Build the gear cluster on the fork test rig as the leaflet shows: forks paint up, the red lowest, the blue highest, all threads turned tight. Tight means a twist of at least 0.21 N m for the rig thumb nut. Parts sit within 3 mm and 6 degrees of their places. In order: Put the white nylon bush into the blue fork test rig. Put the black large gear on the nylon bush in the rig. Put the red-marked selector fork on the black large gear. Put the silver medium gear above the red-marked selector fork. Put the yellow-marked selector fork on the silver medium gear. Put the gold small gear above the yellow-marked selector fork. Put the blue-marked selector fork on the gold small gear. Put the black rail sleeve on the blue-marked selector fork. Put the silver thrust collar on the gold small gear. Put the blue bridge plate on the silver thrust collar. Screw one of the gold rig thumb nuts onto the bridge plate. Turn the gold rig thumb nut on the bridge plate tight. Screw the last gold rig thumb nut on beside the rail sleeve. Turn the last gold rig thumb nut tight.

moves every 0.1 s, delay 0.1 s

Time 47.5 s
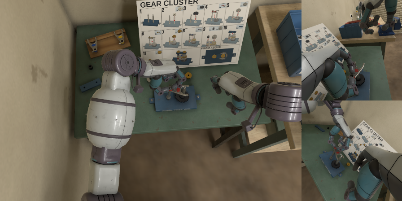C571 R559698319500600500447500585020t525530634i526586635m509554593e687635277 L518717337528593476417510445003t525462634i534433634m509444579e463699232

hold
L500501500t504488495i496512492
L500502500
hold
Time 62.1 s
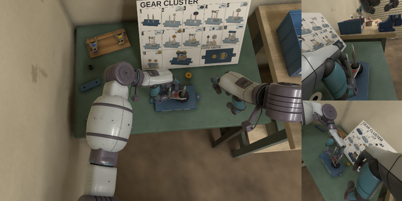C571 R559698319500600500447500585020t525530634i526586635m509554593e687635277 L518738337536590473418516445005t524463634i527431635m509444579e460700229

Le522513499
L500502499e518510499
Le510506499
hold
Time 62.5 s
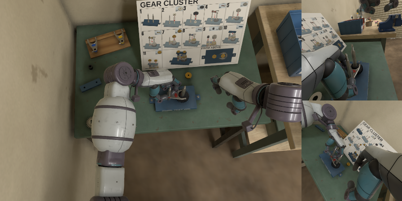C571 R559698319500600500447500585020t525530634i526586635m509554593e687635277 L518738337536590474418516445005t524463634i527431635m509444579e467704229

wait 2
Lt501491496i501508495
Lt500497499i500503499
L500501500t500501500i500499500
hold
Lt500502500i500499500
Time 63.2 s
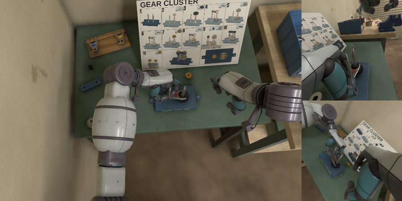C571 R559698319500600500447500585020t525530634i526586635m509554593e687635277 L518738337536590473418516445005t524463634i527431635m509444579e468705229

L500499500i500498500
L500489500t500504500i499496500
L500476500t500506500i499490500m500501505
L500464500t500507500i498487500m500502509
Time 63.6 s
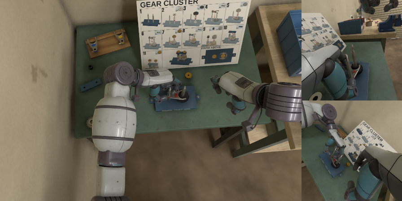C571 R559698319500600500447500585020t525530634i526586635m508554593e687635277 L518737337536590473418516445009t524465634i527428635m509444579e468704229

L500458500t500507500i499488500m500502509
L498458501500498500500t500503500i499493500m500500507
L493465502499494501500t500500499m500499505
L483492503499486501500t500498500m500499504
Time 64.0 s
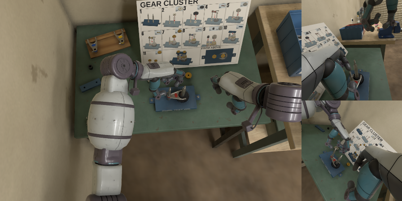C571 R559697319500600500447500585020t525530634i526586635m509554593e687635277 L518720337535590474419516444023t524473634i525414635m509446589e465701231

L473517505500478502500t500497500
L468535504500473503500t500498500
L466536505501472503500
L467535503501472503500
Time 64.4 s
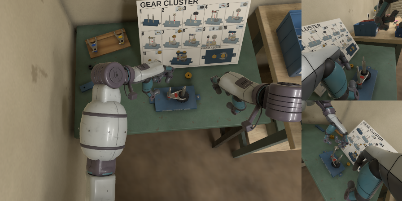C571 R559698319500600500447500585020t525530634i526586635m508554593e687635277 L509723340538591484437513424021t524471633i525413635m509445593e460706222

L467534500500472504500
L467528495500473504500
L465522490500473504500
L462515483499472505500
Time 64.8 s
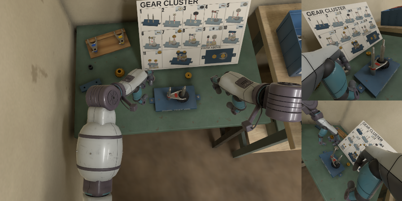C571 R559698319500600500447500585020t525530634i526586635m509554593e688635277 L495736341538593498470510405021t524470633i525413635m509445593e459714207

L462510478498472505500
L461504474498473504500
L461500470497473504500
L461497468497472504500e510514467
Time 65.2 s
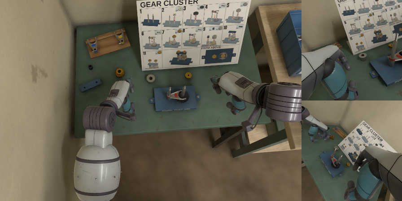C571 R559697319500600500447500585020t525530634i526586635m509554593e687635277 L479740333531594510509507401021t524470633i525413635m509445593e458721191

L461496468496472503500e513513472
L461497467496473503500
L460497468495473503500
L460497468495473502500
